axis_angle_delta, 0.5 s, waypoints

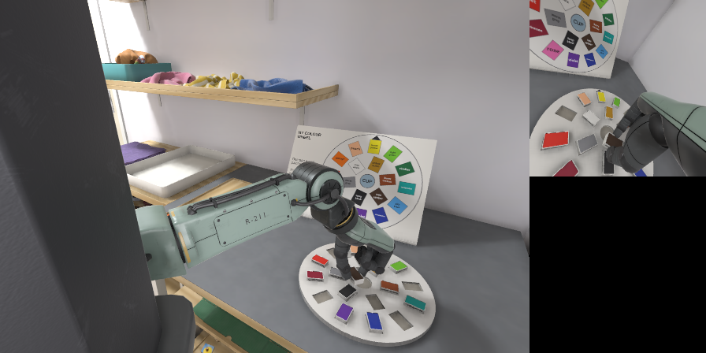R 228 -408 58, 2 1 -100, 13 -99 -1, 9, tips 20 36 148, 21 74 150, 8 54 75, -13 51 67. Base. Camera -204 -163 484, 91 -10 -40, -11 -99 0

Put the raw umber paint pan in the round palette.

position: -4.3 -3.1 -1.7; rotation: -0.07 0.12 -0.99 7.6; gripper: 0.0; thumb: 0.1 0.8 -0.2; index: 0.1 -0.8 -0.2; middle: 0.0 0.0 0.0; ring: 0.0 0.0 0.0
base: 0.0 0.0 0.0
